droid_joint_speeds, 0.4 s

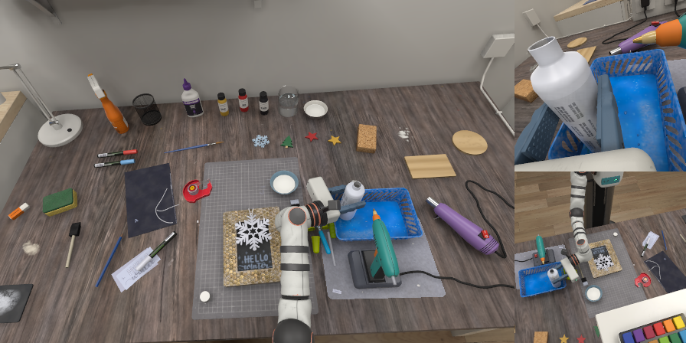R joints 32 16 75 115 74 70, 554 -455 109, 25 -96 -10, -97 -25 0, 48. Torso joints 675. Camera 172 -206 847, 57 3 -82, -3 -100 -6

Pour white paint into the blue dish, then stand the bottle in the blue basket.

[0.00, 0.00, -0.01, 0.00, 0.00, 0.00, 0.21, 0.000]
